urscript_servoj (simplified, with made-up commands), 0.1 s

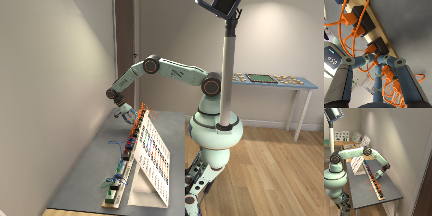R joints 9 66 64 0 81 54, 471 -77 64, -59 9 -80, 34 -88 -34, 13, tips 0 -17 144, 6 3 144, -16 10 145. Torso joints 313. Base. Camera 173 1377 843, 7 -91 -41, -99 -9 4
servoj([0.1529, 1.1606, 1.1144, 0.0053, 1.4199, 0.9414])
rq_move(232)
set_thumb([0.000, -0.017, 0.144])
set_index([0.006, 0.003, 0.144])
set_middle([-0.016, 0.010, 0.145])
set_torso([0.313])
set_base([0.000, 0.000, 0.0000])

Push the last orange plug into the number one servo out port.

servoj([0.1523, 1.1376, 1.1507, 0.0060, 1.3844, 0.9417])
rq_move(228)
set_thumb([0.000, -0.022, 0.146])
set_index([0.007, 0.004, 0.144])
set_middle([-0.014, 0.009, 0.145])
set_base([0.000, 0.000, -0.0002])
